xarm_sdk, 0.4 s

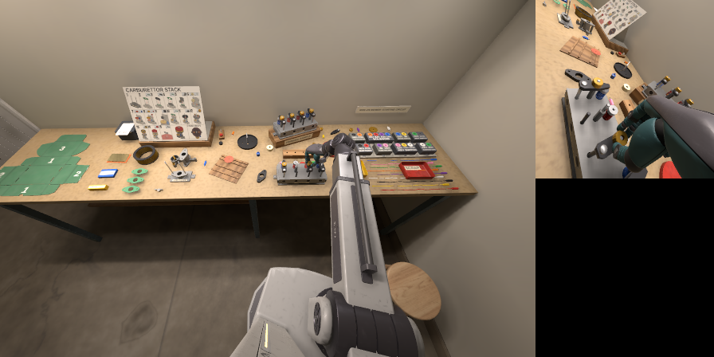R 657 193 976, -2 0 -100, 52 85 -1, 17, tips 17 30 122, 23 62 123, 6 62 123, -8 29 64, -17 31 56. Base. Camera 22 196 1678, 54 19 -82, 34 -94 0
arm.set_servo_cartesian([657.2, 193.1, 976.3, -179.5, -1.1, 148.6])
arm.set_gripper_position(151)
arm.move_thumb(16.6, 30.3, 121.8)
arm.move_index(23.2, 62.0, 122.7)
arm.move_middle(5.7, 61.5, 122.6)
arm.move_ring(-7.9, 28.7, 63.9)
arm.move_little(-17.1, 31.3, 56.2)
base.move(0.0, 0.0, 0.0)

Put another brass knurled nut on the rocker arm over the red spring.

arm.set_servo_cartesian([657.7, 192.8, 976.0, -179.3, -0.1, 98.0])
arm.set_gripper_position(14)
arm.move_thumb(15.8, 48.4, 114.8)
arm.move_index(21.5, 51.5, 120.5)
arm.move_middle(5.7, 52.6, 118.7)
arm.move_ring(-7.9, 29.3, 63.3)
arm.move_little(-15.9, 31.4, 56.9)
base.move(0.1, 0.0, 0.0)
